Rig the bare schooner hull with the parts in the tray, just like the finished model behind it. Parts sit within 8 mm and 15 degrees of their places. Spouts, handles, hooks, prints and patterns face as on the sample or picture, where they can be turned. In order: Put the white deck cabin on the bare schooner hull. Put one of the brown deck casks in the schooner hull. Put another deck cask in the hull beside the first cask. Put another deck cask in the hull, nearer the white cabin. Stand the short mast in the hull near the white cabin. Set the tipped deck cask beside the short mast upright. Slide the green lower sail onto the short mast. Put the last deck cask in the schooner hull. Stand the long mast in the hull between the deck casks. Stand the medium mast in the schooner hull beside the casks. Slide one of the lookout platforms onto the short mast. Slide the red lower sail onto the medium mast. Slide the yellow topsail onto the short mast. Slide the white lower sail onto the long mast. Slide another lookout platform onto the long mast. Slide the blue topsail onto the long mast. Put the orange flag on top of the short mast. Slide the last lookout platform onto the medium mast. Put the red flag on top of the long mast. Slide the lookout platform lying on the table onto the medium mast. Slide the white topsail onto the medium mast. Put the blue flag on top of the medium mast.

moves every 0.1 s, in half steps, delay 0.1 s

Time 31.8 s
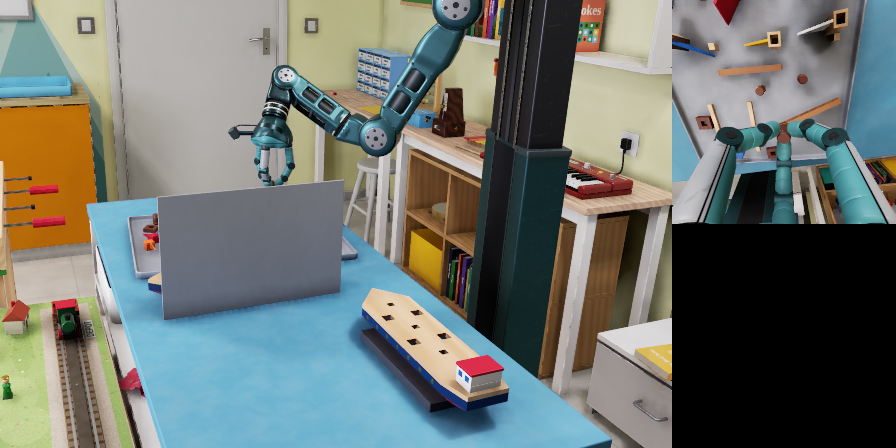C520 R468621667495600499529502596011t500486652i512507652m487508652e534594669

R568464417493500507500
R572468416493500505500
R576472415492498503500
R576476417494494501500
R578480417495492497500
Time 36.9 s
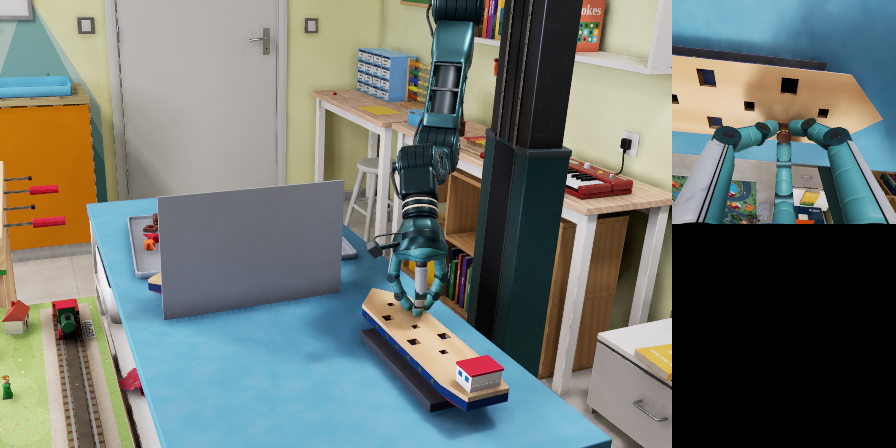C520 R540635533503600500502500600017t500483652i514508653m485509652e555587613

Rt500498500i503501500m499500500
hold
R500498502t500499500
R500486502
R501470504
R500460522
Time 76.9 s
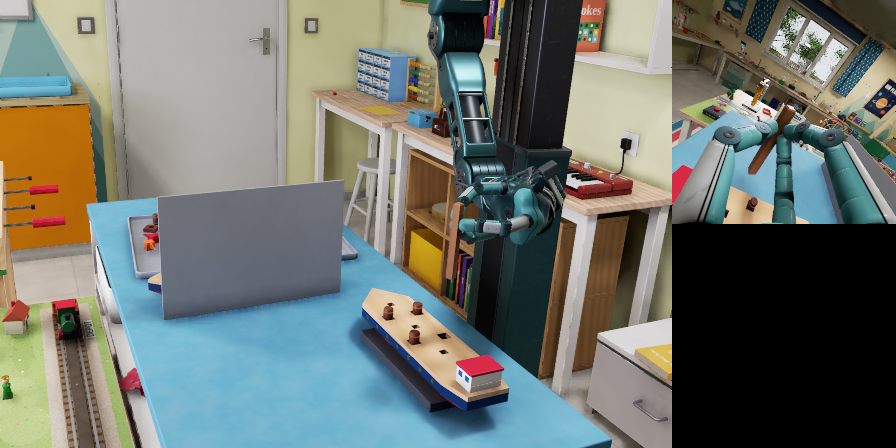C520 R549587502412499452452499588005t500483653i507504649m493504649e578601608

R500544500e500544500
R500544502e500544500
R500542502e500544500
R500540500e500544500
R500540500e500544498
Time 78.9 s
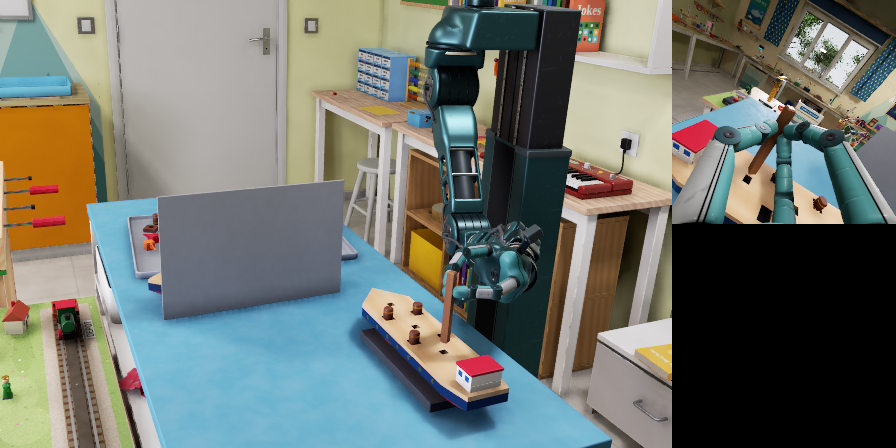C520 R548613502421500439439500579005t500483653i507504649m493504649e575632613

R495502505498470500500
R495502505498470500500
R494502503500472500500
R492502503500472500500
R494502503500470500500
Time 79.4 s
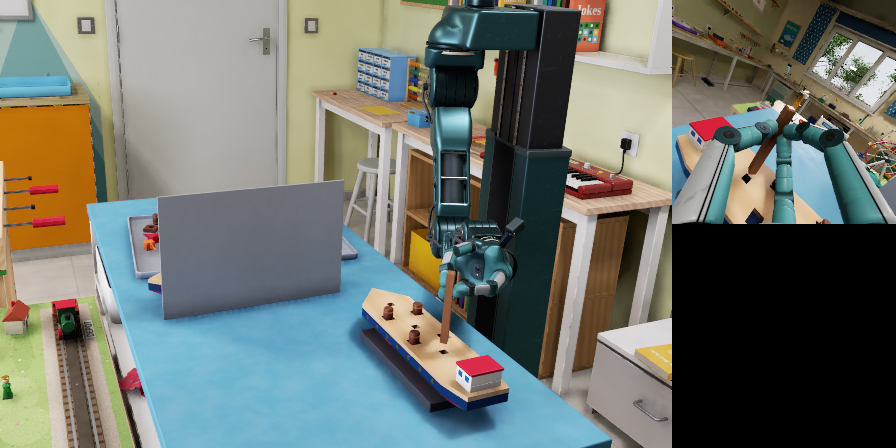C520 R547613503439500421421500561005t500483653i507504649m493504649e568637621

R494502503500468500500
R494502501500466500500
R492504501498464498500
R492502501498464498500
R492502501500464500500
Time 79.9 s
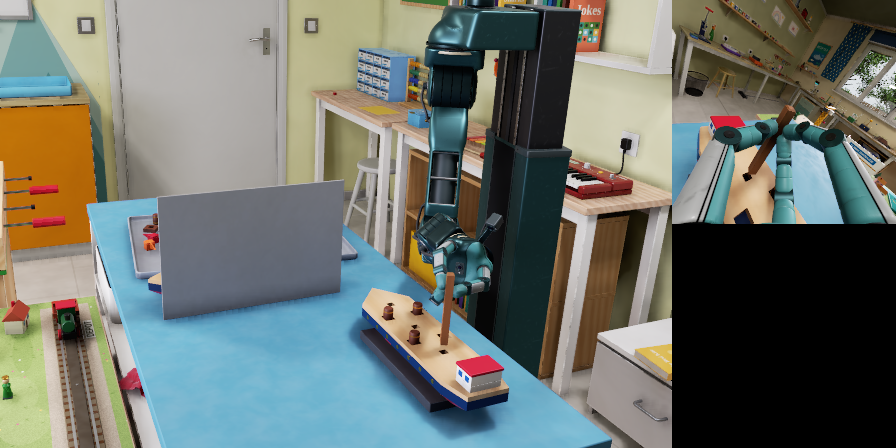C520 R546614503465499406406501535005t500483653i507504649m493504649e562638624

R494500499500464500500
R492502499500464498500
R492502499498464498500
R492502499498468500500
R494500499500472500500
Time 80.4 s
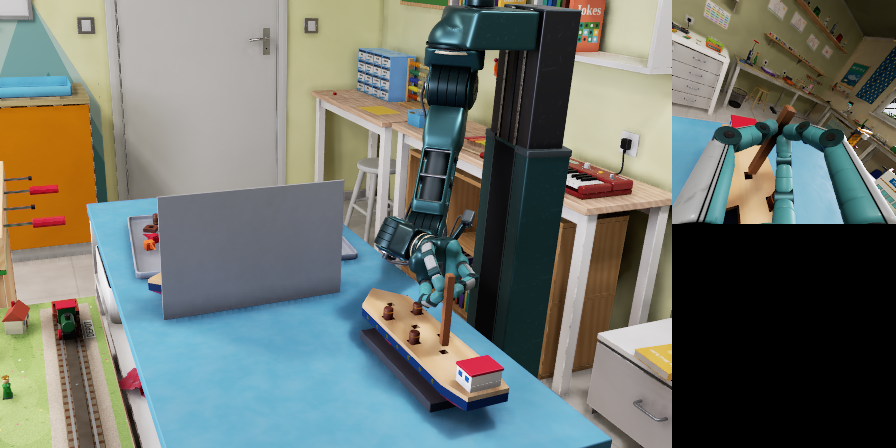C520 R545614503495498400400502505005t500483653i507504649m493504649e553636621

R496500501500484500500
R500500500500494500500
hold
hold
hold
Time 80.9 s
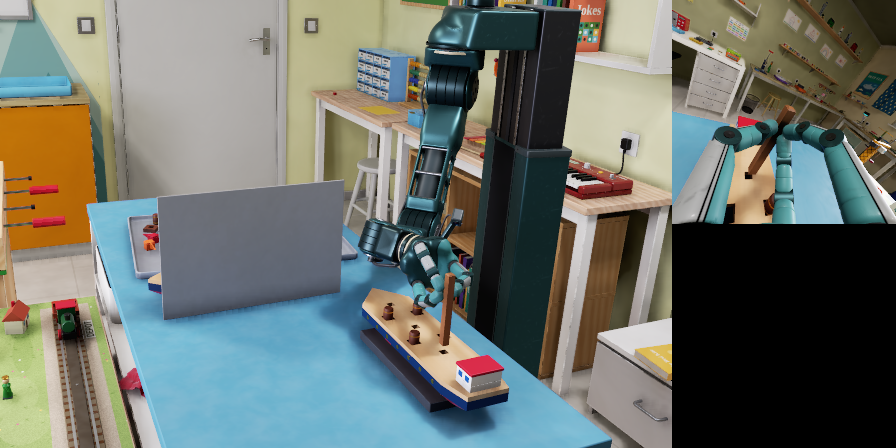C520 R544614503505498400400502495005t500483653i507504649m493504649e549633618

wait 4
R502506500
R502512500500498500500
R502514500
R500510500
R500508500
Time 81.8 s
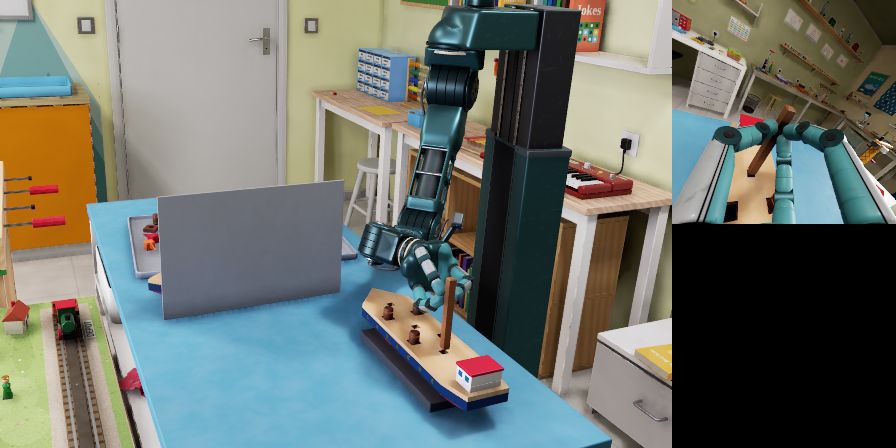C520 R545616503506498400400501494005t500483653i507504649m493504649e549633618

R500508500
R500508500
R500508500
hold
R500506500
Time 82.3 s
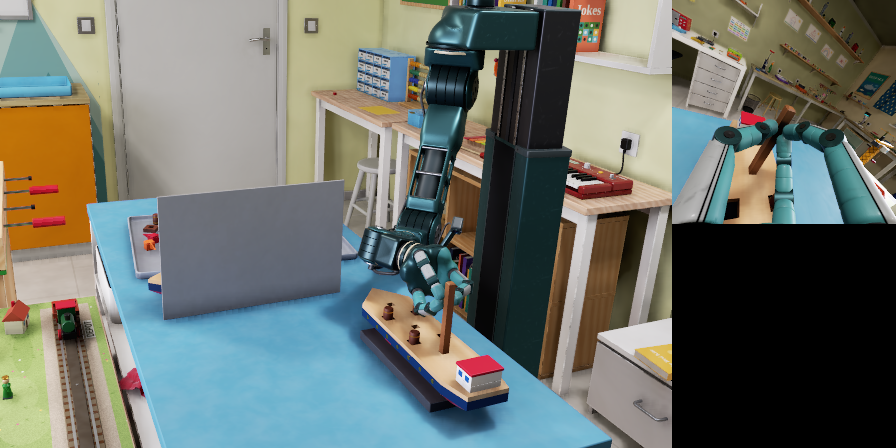C520 R545618503506498400400501494005t500483653i507504649m493504649e549634618

hold
hold
R500510500
R500514498504500499500
R500516498
R500518498
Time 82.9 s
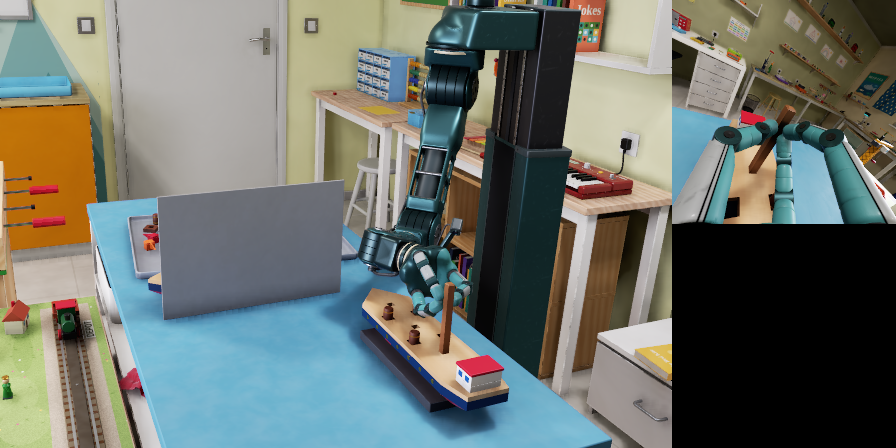C520 R544618503506498400400502494005t500483653i507504649m493504649e549634618

hold
hold
hold
R502506500
Rt500515494i490495494m509495494
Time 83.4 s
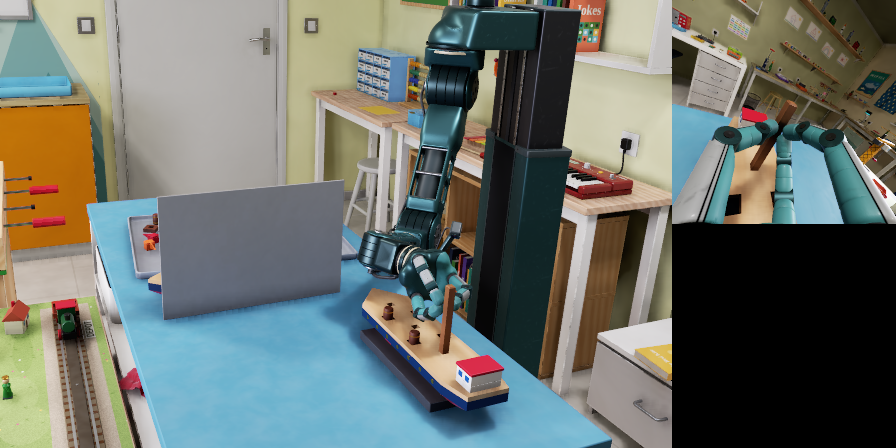C520 R544620503506499400400502494005t500483653i506504649m493504649e549634619

R500504500t500505498i497498498m503498498
R500502502t500499500i501500500m499500500
Ri501501500m499501500
R502500502t500498499i502501500m499501499
R503496504503498504500t500498500i503501500m498501500
R503492504505494507500t500495500i507504501m494504501
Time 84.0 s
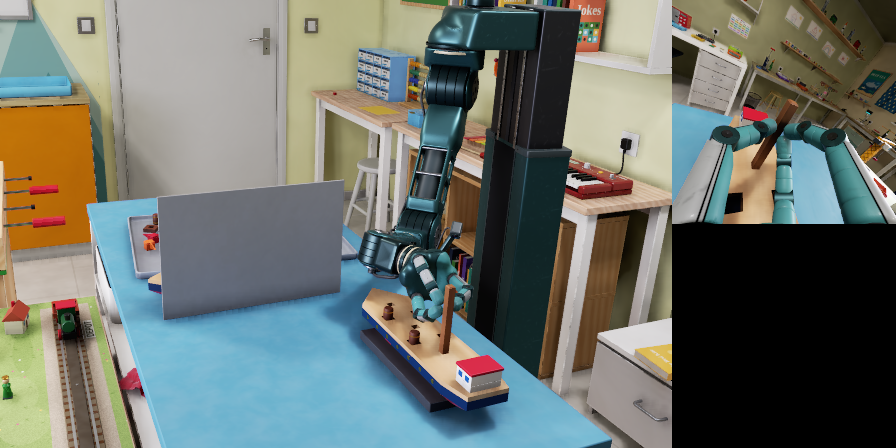C520 R545620503507500400400501493010t500480653i508505649m491505649e550634619

R498486500509488506500t500494500i511506502m489506502
R496482499511484506500i511506502m490506502
R495482497511480504500i508504502m493504502
R495482495511480502500m496502501
R499486492509482503500i502501501
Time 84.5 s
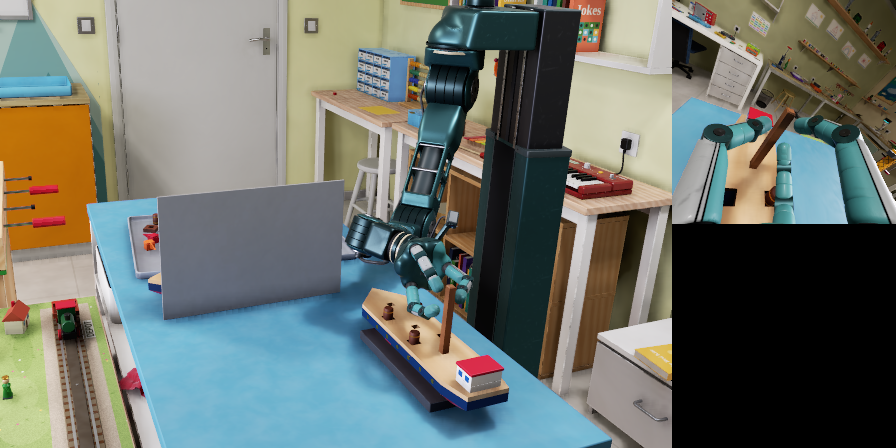C520 R545617503519508402402498481031t500474653i520512652m480512652e546630614

R500490490506486501500
R504496487504492501500
R503500485
R504502491
hold
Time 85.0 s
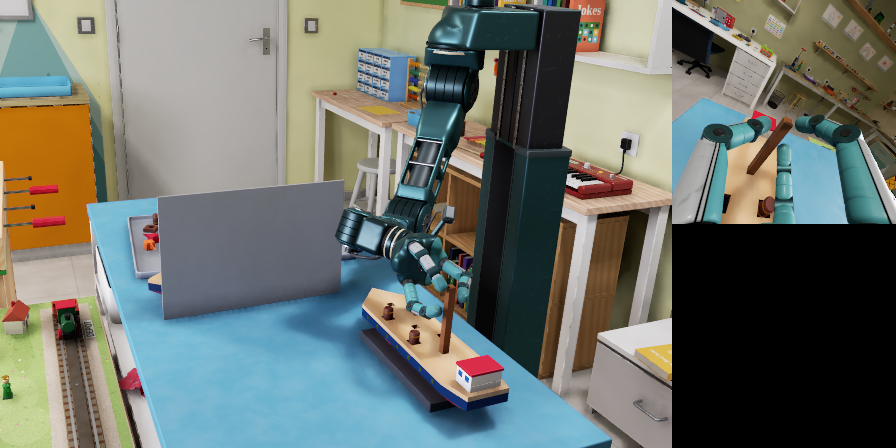C520 R545616500527513404404498473033t500474653i521512652m479512652e542624608

hold
hold
Rt500506499i496498500m504498500
R500502500
Rt500506500i496498500
Rt500504500i496498500m504498500
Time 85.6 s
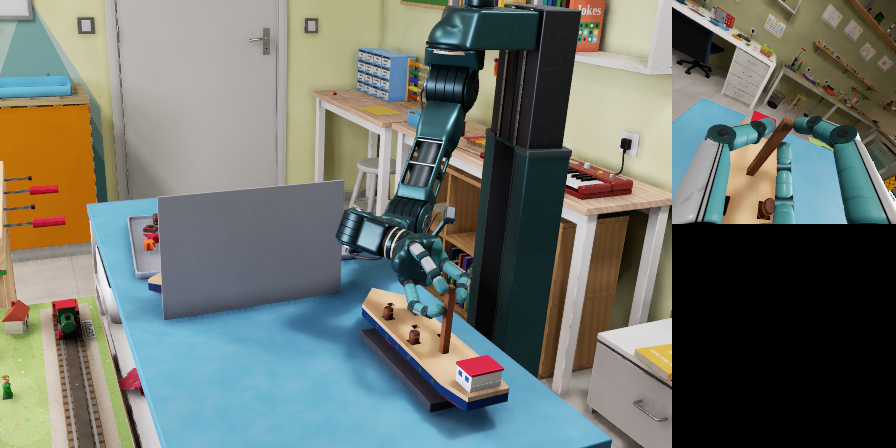C520 R545616500527513404404497473024t500480652i518510652m482511652e542624608

Rt500504500i496498500m504498500
Rt500505500i496498500m504498500
Rt500499500i496498500m504498500
Rt500499500i495497500m500500501
Rm499500500
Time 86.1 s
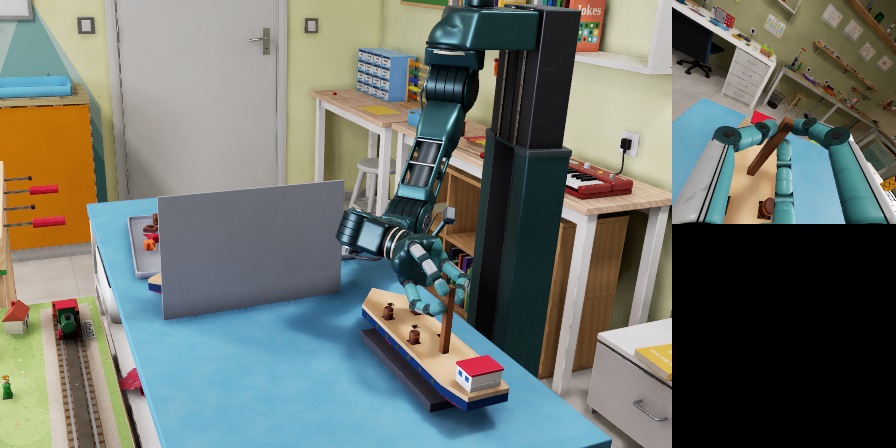C520 R545616500527513404404497473017t500482653i514508653m486508653e542624608

R500504500i494497500
R500508502500498498500i494497499
R498512502i494496499
R498512502t500505498i494497497m505497498
Rt500512494i488493492m513493493
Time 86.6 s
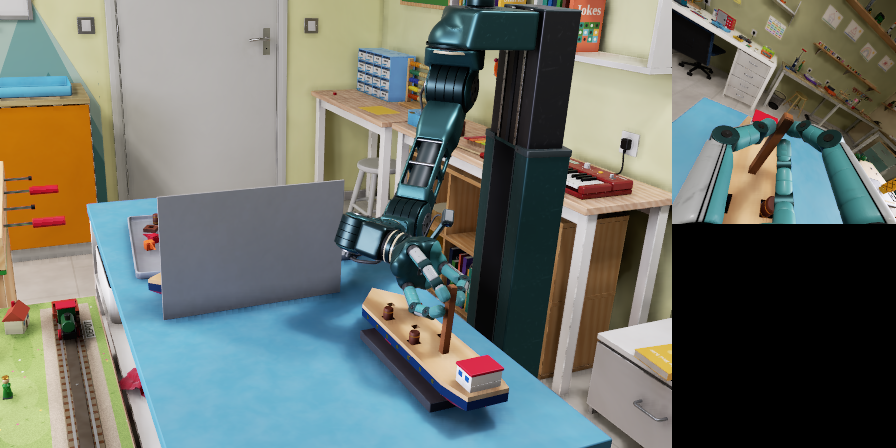C520 R545617500528512405404498472015t500480653i509505654m485509653e542624608

R500504500t500518491i482489487m519489489
Rt500519491i482489487
Ri484490488m511493493
Rt500518491i485490489m509494494
R500508500500500500500i486490489m509494494
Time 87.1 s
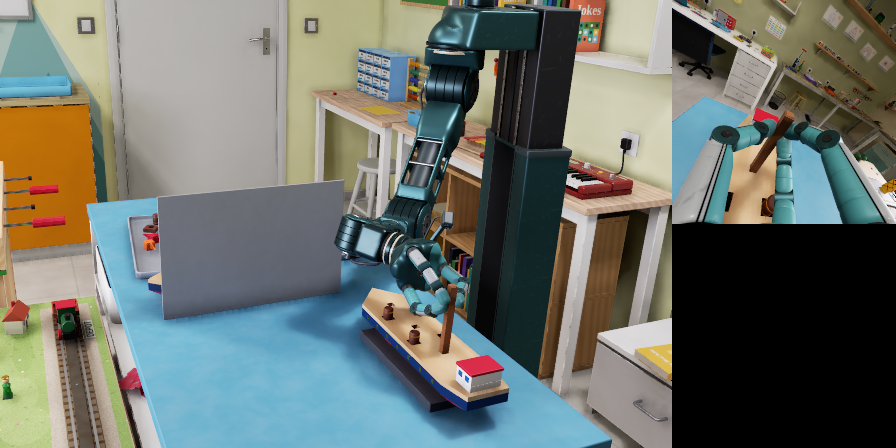C520 R545618500528512405404498472006t500481653i506503651m493504649e542624608

R500514500i486490489m509493494
R498520500i486489489m508493494
R498526498502498500500i487489490m508493495
Ri488489491m507493495
R500508498t500519491i488489491m507493495
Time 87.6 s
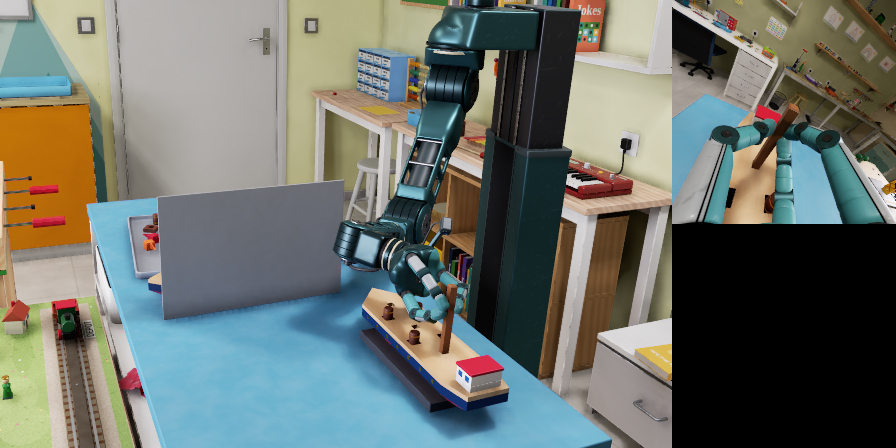C520 R545621500529511405404498471005t500481653i505503651m493504649e541624608

Ri488488491m507492495
Ri488488490m507492495
Rt500524487i484485487m510490492
Rt500532479i474480475m521484481
Rt500534477i473479472m522483479
Ri473479473m522483480
Rt500533479i474479473m522483480
Ri474479473m521483480
Ri474479474m521483481
Rt500533478i474478474m521483481
R500512500502502502500i475478474m521482481
R500518500i475478474m520482481
R500518502502502502500i475478474m520482482
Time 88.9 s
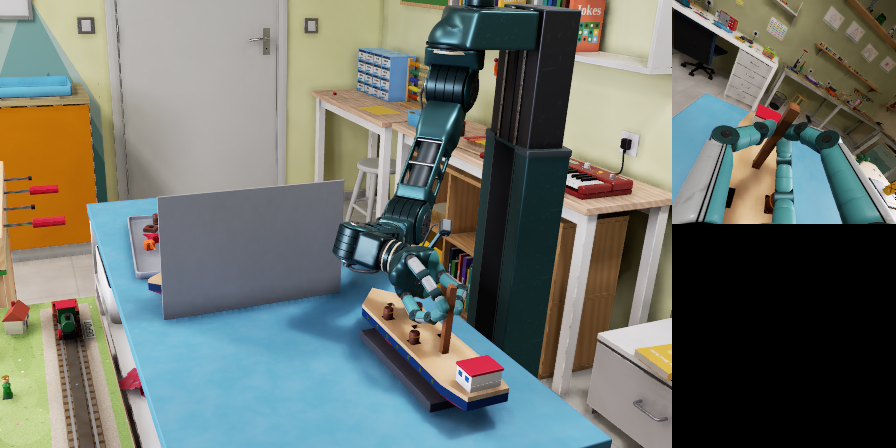C520 R545621500528511405404498471004t500482652i505503650m494503648e541624608

Ri475478474m519482482
Ri475478474m519482482
R500518498i475478474m519482482
Ri476477475m519482483
R500522498506500501500i476477475m518482483
R498526498t500533477i476477475m518482483
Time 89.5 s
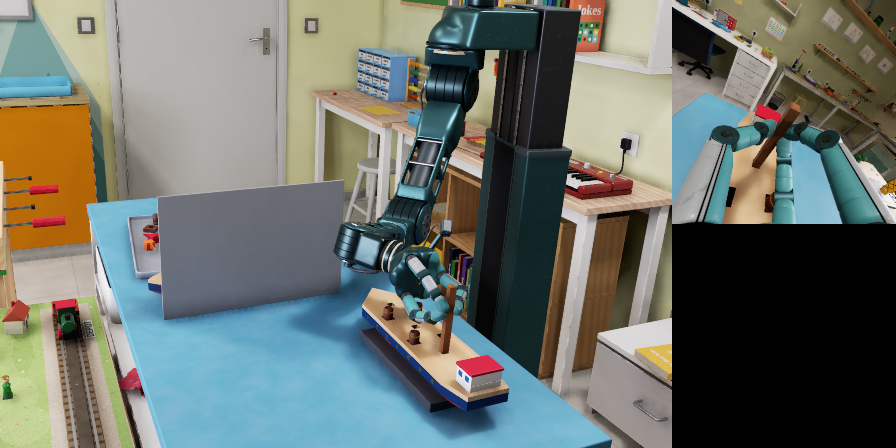C520 R545621501528511405404497472004t500482652i505503650m494503648e542624608

R497528496i476477475m518482483
R499528496506502501500i476477475m518482483
Ri477477475m517482483
R500510500i477477476m517482484
Rt500534477i477477475m516482484
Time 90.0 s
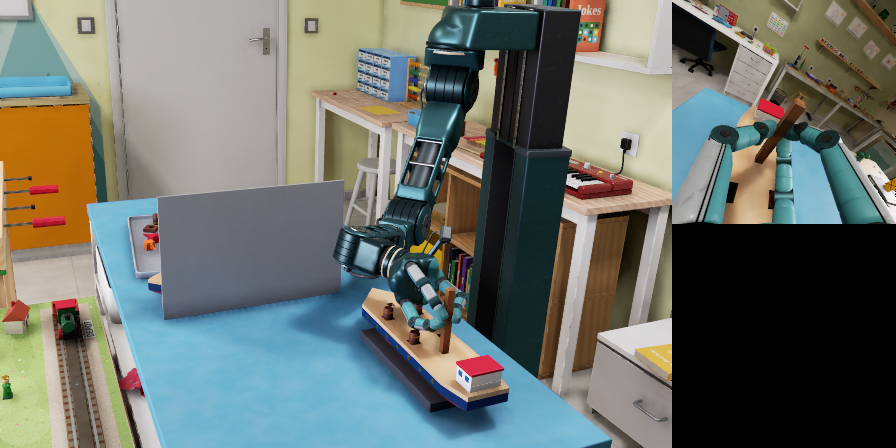C520 R545624500528513405404498472004t500482652i505503650m494503648e542624608

R500506500502500500500i477476475m516482484
Ri478476476m516482484
Ri478476476m516482485
Ri478476476m515482485
Ri478476476m515482485
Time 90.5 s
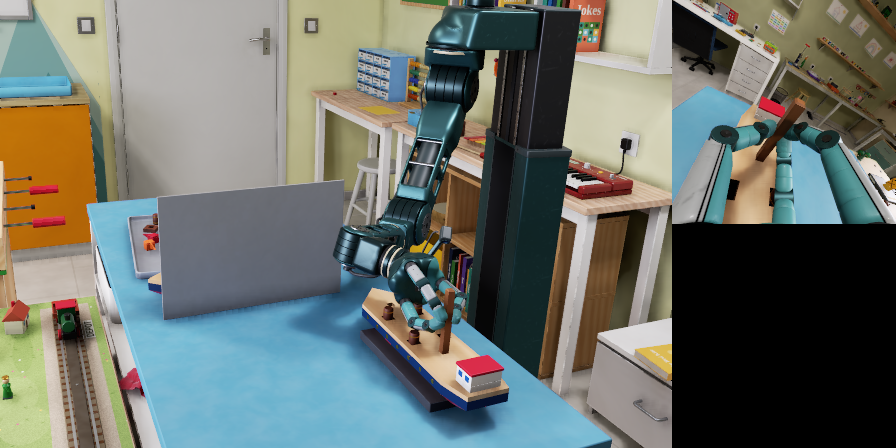C520 R545625500528515405404498472004t500482652i505503650m494503648e542624608

Ri478476476m515482485
Ri479476476m515482485
Ri479475477m514482486
Ri479475477m514482486
R500506498i479475477m514482486
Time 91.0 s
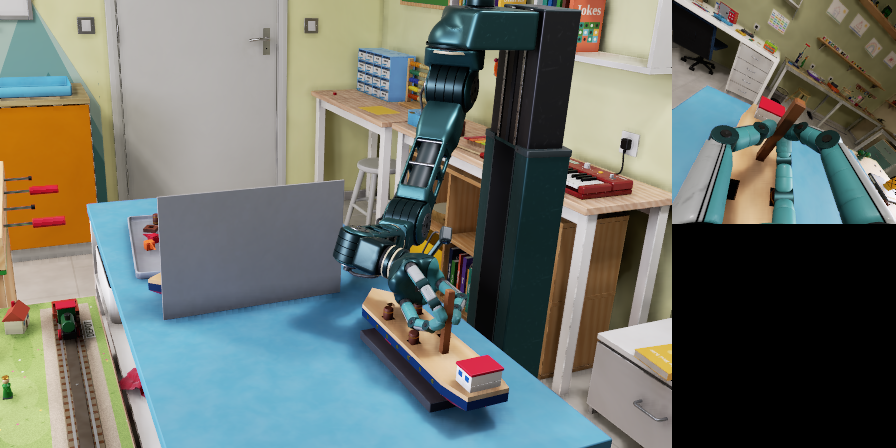C520 R545625500528515405404498472004t500482652i505503651m494503648e542624608

R500510498500498498500i479475477m514482486
R498516500501496496500i480475477m513482486
R498522498501496496500t500534476i480475477m513482486
R497524496501496496500i480475477m513482486
R497524496i480474477m512482487
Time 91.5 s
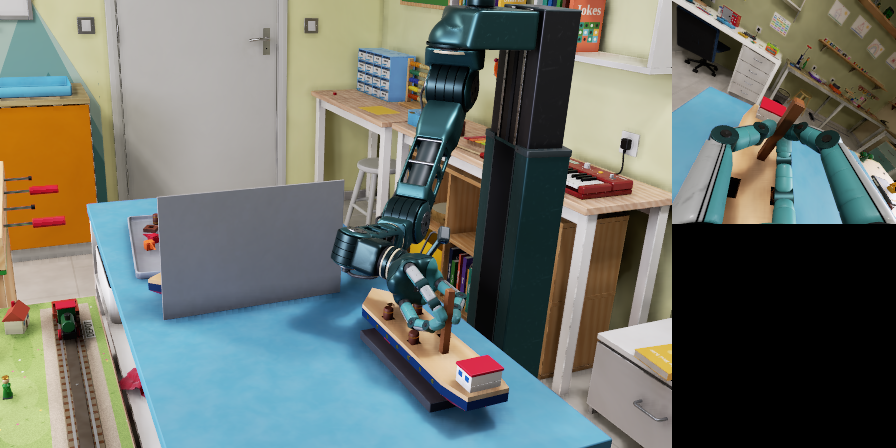C520 R545625501530514406405499470004t500482652i505503651m494503649e541623608

Rt500531481i469482469m526485475
hold
hold
hold
Rm525485476
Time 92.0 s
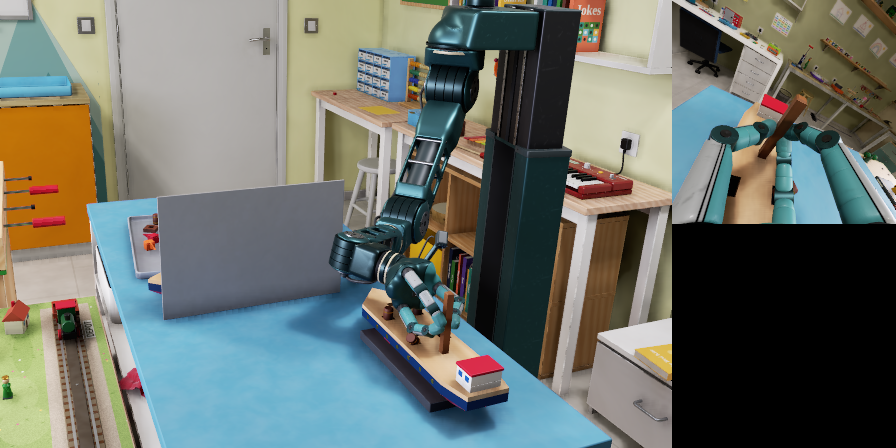C520 R545627500531515406405500469003t500482652i505503650m495503648e540623607

hold
hold
hold
Rt500532480
R498510500
R498514498502498498500
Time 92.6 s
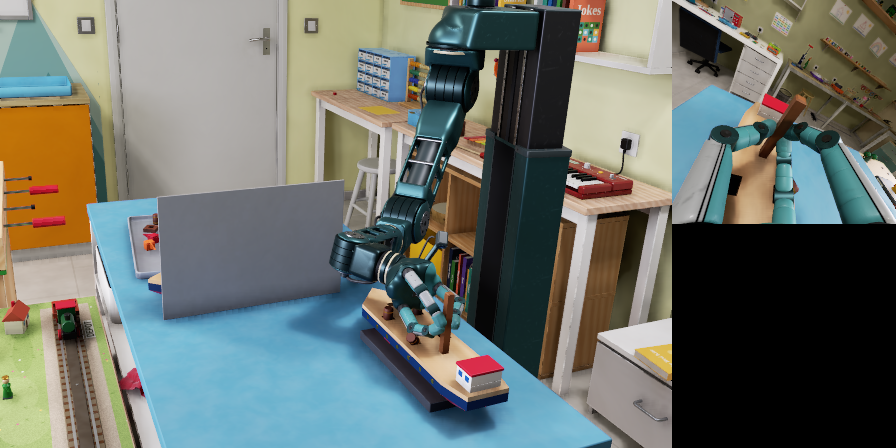C520 R545627500531515406405500469003t500482652i505503650m495503648e540623607

R498518498504498497500
R498522498506496497500m525485477
hold
R496522499504498497500
hold
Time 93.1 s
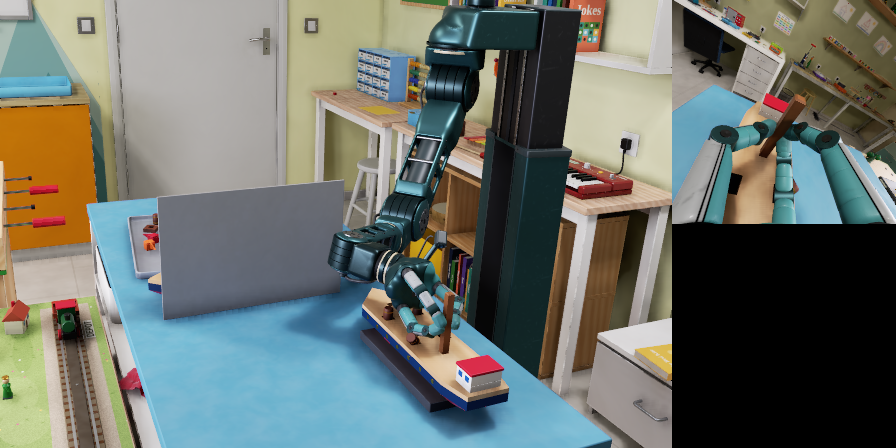C520 R545627500532516407405501468003t500482652i505503650m495503648e540621606

hold
R498512498502500498500
R500502500500500500500m524485477
R500500502
Rm525485477
Rm525485477
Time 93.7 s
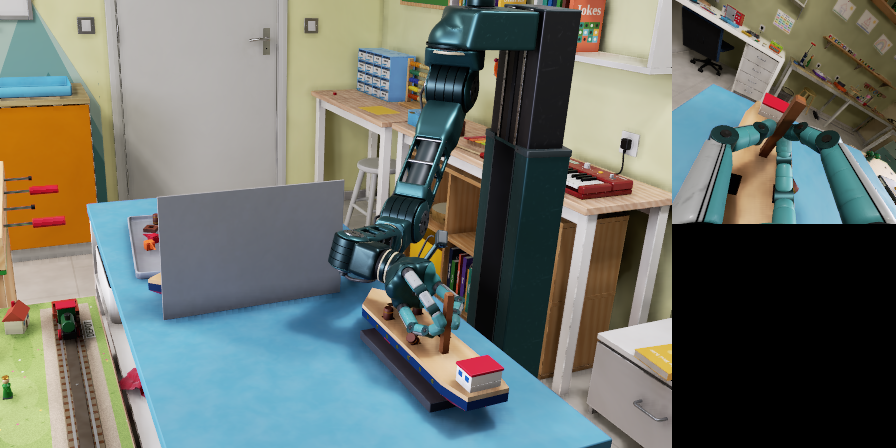C520 R545627500532517407405501468003t500482652i505503650m495503648e540622607

Rm525485477
Rt500514492i486492490m506496496
R502500502t500488500i499500500m501500500
Rt500486499
R502502500t500485499
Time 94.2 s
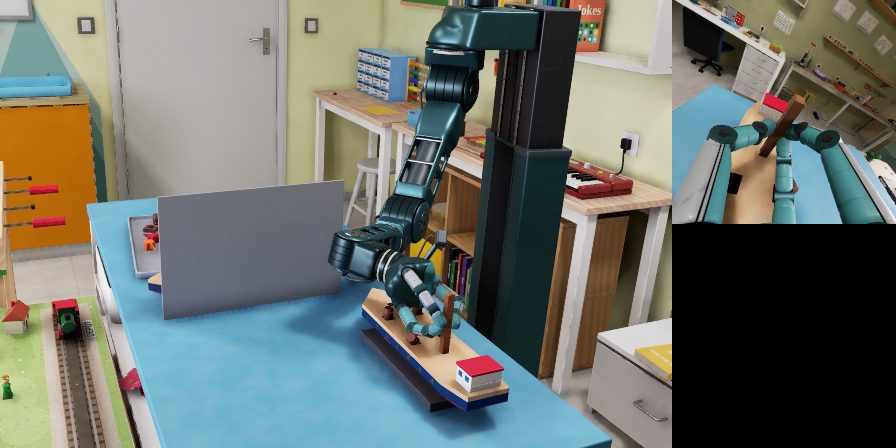C520 R545627500532516407405501468006t500479652i506503651m494504649e540622607

Rt500496500i498499499
Rt500505501
Rt500509501
hold
hold
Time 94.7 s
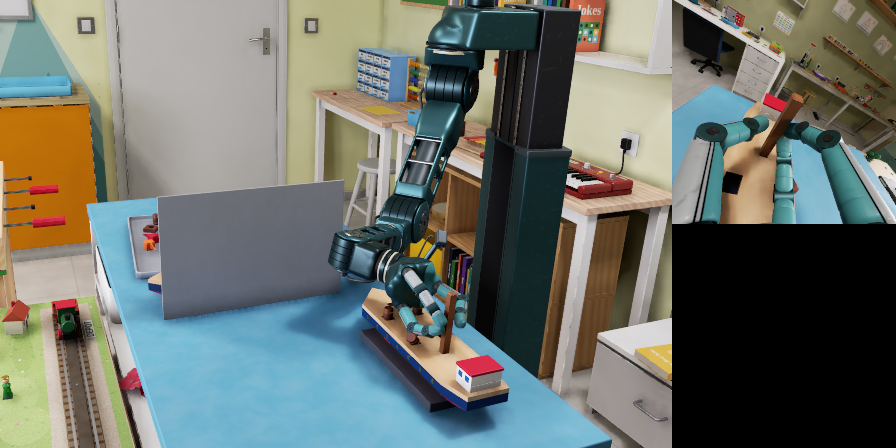C520 R545627500532516407405501468012t500472652i507504652m494504649e540622607

hold
Rt500501500
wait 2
R500496500
R498490500
R496480499
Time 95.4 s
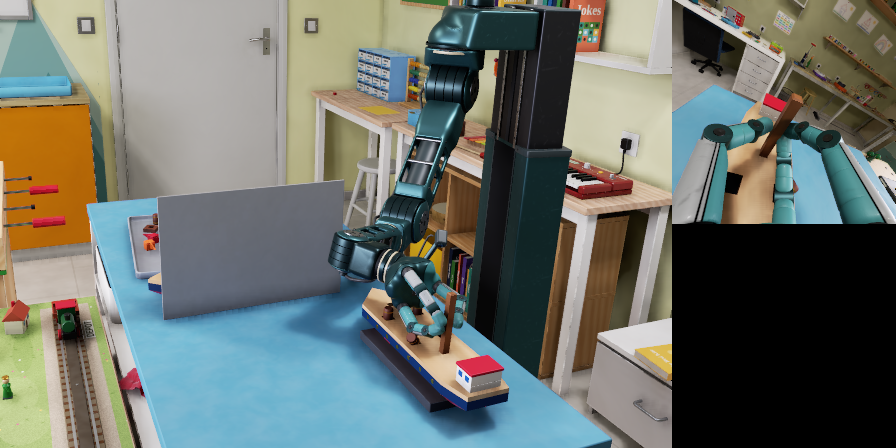C520 R545627500532516407405501468010t500476652i507504652m493504650e540622607

R495472497t500499501m502499499
R496470499t500499500
R496474499
R498486500
R500494500t500501500
